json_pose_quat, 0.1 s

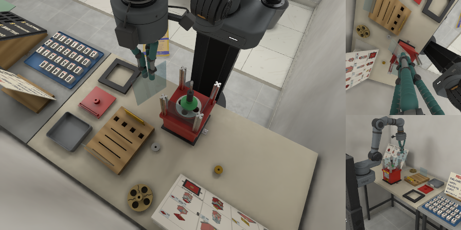R 524 -21 350, 7 0 -100, -34 -94 -2, 7. Base. Camera 755 191 754, -35 -21 -91, -50 86 -1
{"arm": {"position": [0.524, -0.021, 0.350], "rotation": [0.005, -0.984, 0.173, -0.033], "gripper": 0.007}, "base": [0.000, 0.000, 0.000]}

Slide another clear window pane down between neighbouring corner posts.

{"arm": {"position": [0.486, -0.002, 0.370], "rotation": [0.005, -0.997, 0.078, -0.030], "gripper": 0.000}}
